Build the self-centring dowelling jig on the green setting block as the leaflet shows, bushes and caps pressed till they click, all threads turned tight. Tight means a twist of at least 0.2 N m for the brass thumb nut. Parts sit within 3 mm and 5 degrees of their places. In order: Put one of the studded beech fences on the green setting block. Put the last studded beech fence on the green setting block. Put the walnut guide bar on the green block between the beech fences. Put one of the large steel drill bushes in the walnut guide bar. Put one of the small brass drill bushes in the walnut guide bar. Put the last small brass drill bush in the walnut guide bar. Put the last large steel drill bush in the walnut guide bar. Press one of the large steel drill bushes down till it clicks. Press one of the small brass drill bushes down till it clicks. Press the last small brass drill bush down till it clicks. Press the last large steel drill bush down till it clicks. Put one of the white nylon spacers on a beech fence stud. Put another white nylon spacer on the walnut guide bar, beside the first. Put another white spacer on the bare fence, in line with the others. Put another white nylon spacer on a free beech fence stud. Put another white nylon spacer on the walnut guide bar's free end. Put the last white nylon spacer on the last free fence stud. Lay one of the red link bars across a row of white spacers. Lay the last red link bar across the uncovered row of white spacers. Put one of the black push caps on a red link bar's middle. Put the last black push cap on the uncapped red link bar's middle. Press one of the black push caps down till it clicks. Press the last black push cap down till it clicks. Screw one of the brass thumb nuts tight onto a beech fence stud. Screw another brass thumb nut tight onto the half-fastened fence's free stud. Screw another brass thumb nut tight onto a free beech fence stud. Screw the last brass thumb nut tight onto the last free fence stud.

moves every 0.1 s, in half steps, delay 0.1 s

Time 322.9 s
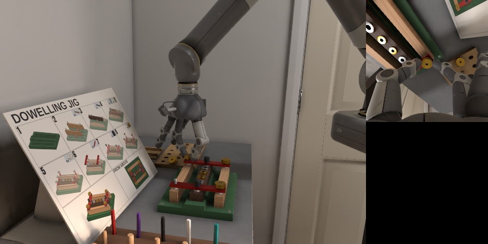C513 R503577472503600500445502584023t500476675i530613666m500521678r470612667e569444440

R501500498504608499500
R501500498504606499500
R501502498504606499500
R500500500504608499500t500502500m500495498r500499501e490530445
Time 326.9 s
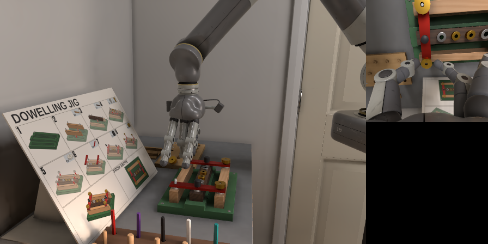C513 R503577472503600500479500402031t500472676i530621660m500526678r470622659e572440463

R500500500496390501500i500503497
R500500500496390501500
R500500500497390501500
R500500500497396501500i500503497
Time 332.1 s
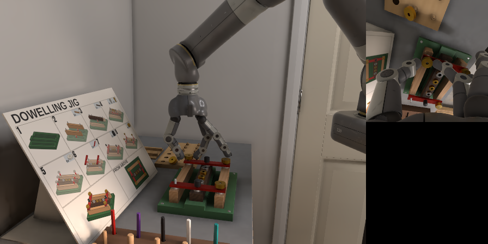C513 R503577472503600499598497519026t500474676i530611668m500524678r470611668e564458415

R501500498497388501500i500505497m500502500r500505497
R500498500496390501500i500509493r500509494
R499498502496390501500i500510492r500510492
R500500500496390501500i500505496r500508494
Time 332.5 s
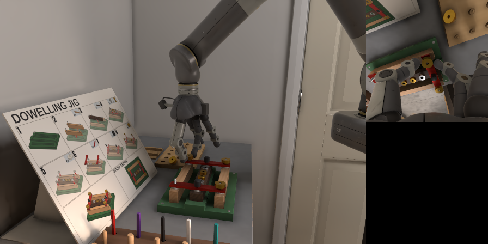C513 R503577472503600500549499587031t500472676i530616664m500526678r470616665e566450427

R501500498496390501500i500504497r500505495
R500500500496390501500i500505496r500504497
R499500502496390501500i500505496
R500500500496390501500i500504496
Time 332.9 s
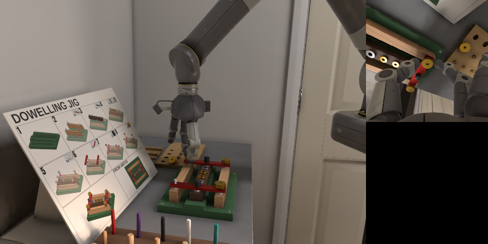C513 R503577472503600499466502594031t500472676i530620661m500526678r470623658e568445438

R500498500497390501500i500503497
R502500501497390501500
R502500501496390501500
R500500500496390499500
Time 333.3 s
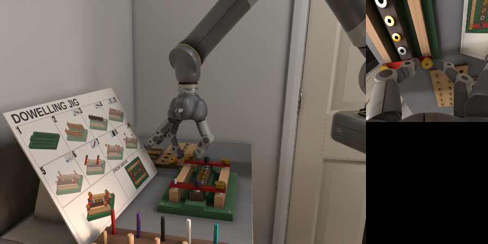C513 R503577472503600500403503525031t500472676i530624657m500526678r470625657e571442450

R500500500496390501500
R500500500496390501500
R501500503496390501500
R500500500496390501500
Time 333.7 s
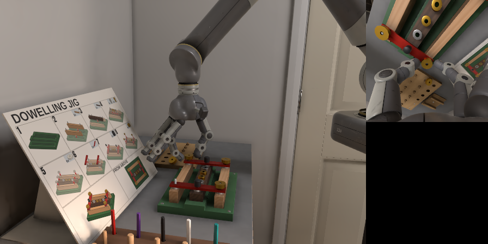C513 R503577472503600499418502443031t500472676i530624657m500526678r470625657e572441458

R500500500497390501500
R500500500497390501500
R500500500496390501500e501500526
R500500500496390499500
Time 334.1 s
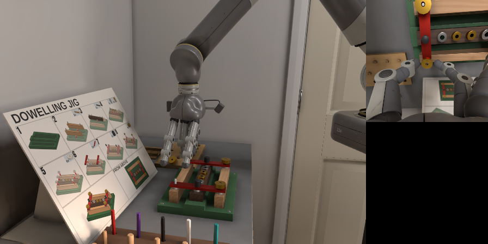C513 R503577472503600500479500402031t500472676i530624657m500526678r470625657e573441464

R500500500496390501500
R500500500496390501500
R500500500497390501500
R500502500497398501500
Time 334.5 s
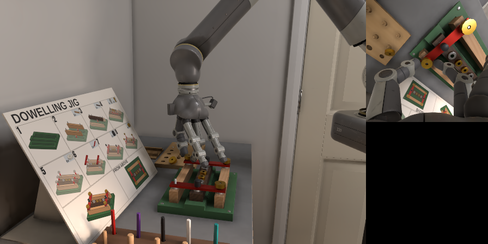C513 R503577472503600499560497420031t500472676i530624657m500526678r470624657e573441471

R500502500498438499500
R500500500498480499500
hold
hold
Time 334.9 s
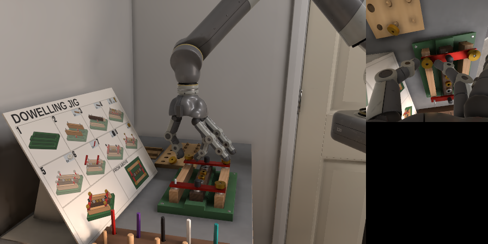C513 R503577472503600499591497459031t500472676i530624657m500526678r470624657e574442475

R500500500500504500500t500504500m500495500
R500500500500504500500t500505500m500494500
R500500500500506500500t500505500
R502500501502516501500t500503499i500499501m500495498r500499501
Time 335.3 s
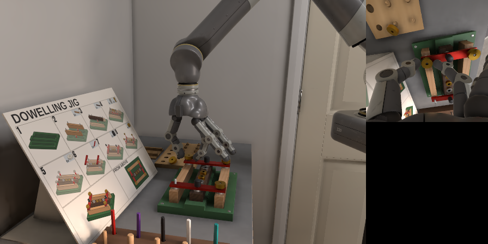C513 R503577472503600499590497457026t500474676i530624657m500523679r470624657e574442475

R500500500502554501500i500494505r500496503
R500500500503592499500t500504499i500493506m500494498r500495504
R500500500503608499500i500492506r500495504
R500498500504610499500i500492506r500492506
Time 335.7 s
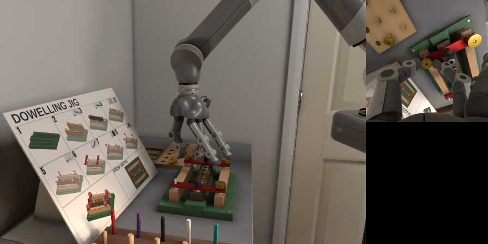C513 R503577472503600499566497425022t500476676i530620661m500521678r470621660e573441472

R500498500504610499500i500493505r500492506
R500500500504610499500
R500500500504612499500
R500500500504612499500r500498502
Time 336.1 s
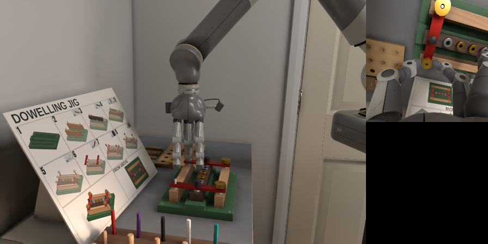C513 R503577472503600499487500401022t500476676i530612667m500521678r470613666e572441464

R500500500503610499500
R502500501503610499500
R502500501504610499500m500496499r500502499
R501500498504612499500e495504456
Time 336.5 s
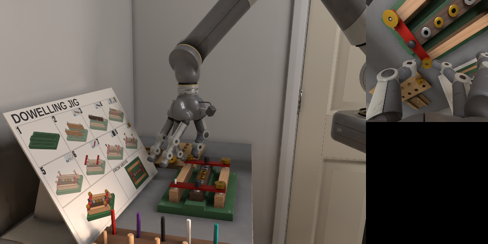C513 R503577472503600499416502445022t500476676i530611667m500521678r470612668e571441457

R500500500504612499500i500499501r500504497
R500500500504610499500
R500500500503610499500
R502500501503610499500
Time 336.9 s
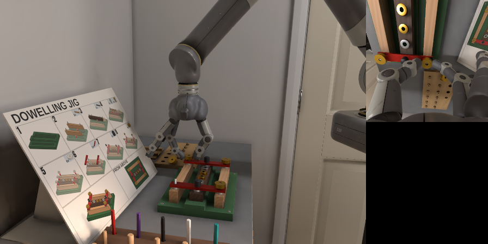C513 R503577472503600500404503528022t500476676i530611668m500521678r470614666e570442448

R501500498504610499500
R501500498504610499500
R501500498504610499500
R500500500503610499500
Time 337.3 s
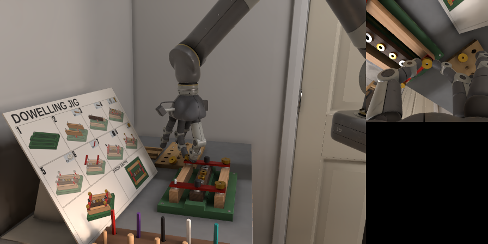C513 R503577472503600499459502591022t500476676i530610668m500521678r470615665e568444439

R500500500503610499500
R500500500504610499500e490528444
R500500500504610499500
R501500498504610499500
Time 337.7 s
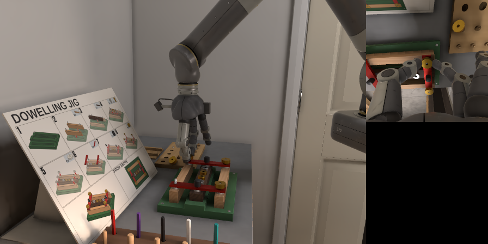C513 R503577472503600499542499591022t500476676i530610668m500521678r470615665e566449428

R500500500504612499500
R500500500504610499500
R500500500503610499500
R500500500503602499500
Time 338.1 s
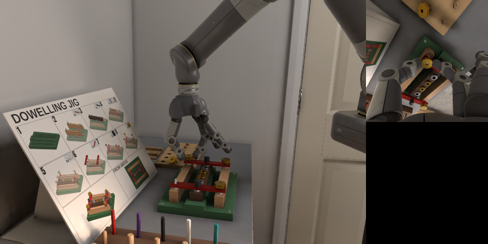C513 R503577472503600500596497527022t500476676i530610668m500522678r470615665e564457416

R500500500503562499500
R500500500502520501500
R500500500500502500500
hold
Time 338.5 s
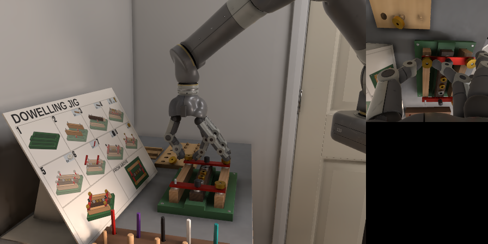C513 R503577472503600500597497477022t500476676i530610668m500521678r470615665e563463410

hold
R500500500500494500500m500497499
R502500501500482500500t500501500m500499500r500501500
R502500501498444499500t500499500m500501500
